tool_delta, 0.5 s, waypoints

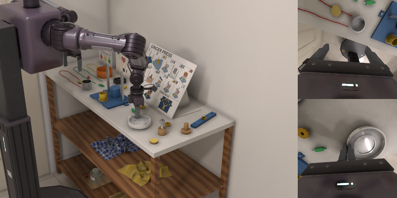R -58 1013 1885, 0 100 -1, 22 0 -98, 4. L -433 889 2237, 0 100 0, 77 0 -64, 110. Base. Camera 1040, 0 44 90, 100 0 0

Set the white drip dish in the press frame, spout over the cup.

R491479385500500491497 L500500500 B500500500
